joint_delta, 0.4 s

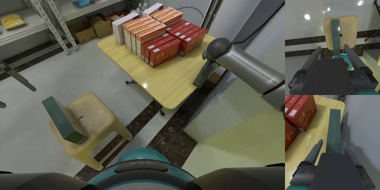R joints 41 49 -48 93 17 -79 75, 536 -369 672, 55 -46 -70, -64 -77 0, 66. L joints 54 95 -56 113 92 -88 63, 290 409 754, -1 0 -100, 69 -72 0, 80. Torso joints 37. Head -1 57. Camera 79 -2 1072, 54 -1 -84, -2 -100 0

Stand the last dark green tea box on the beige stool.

R487481495433481561498500 E500501
